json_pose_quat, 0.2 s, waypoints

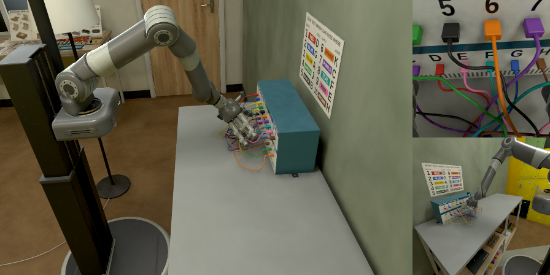R 728 118 107, 74 -3 -67, -11 -99 -7, 152, tips 0 -93 176, 30 131 150, 0 91 178, -30 125 157. Base. Camera 477 -1133 893, 3 83 -55, 100 -7 -5
{"arm": {"position": [0.728, 0.118, 0.107], "rotation": [0.012, -0.911, 0.064, -0.406], "gripper": 0.152, "thumb": [0.000, -0.093, 0.176], "index": [0.030, 0.131, 0.150], "middle": [0.000, 0.091, 0.178], "ring": [-0.030, 0.125, 0.157]}, "base": [0.000, 0.000, 0.000]}

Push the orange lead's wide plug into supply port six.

{"arm": {"position": [0.722, 0.117, 0.113], "rotation": [0.011, -0.912, 0.065, -0.406], "thumb": [0.000, -0.092, 0.176], "index": [0.030, 0.133, 0.147]}}
